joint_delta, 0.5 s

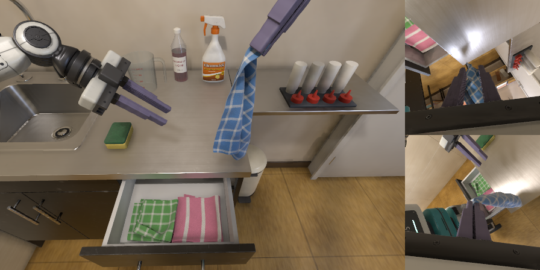R joints 101 30 -60 69 122 -109 -162, 463 -94 1258, -21 55 -81, 58 -59 -56, 2. L joints 87 51 -83 92 125 -63 -76, 513 100 1071, 5 -74 -67, 94 -20 29, 27. Torso joints 401. Base. Head 0 46. Camera 151 0 1371, 70 0 -72, 0 -100 0

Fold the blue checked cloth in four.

R502499500498500499500498 L434550515545625547473503 T499 B500500500 E500500
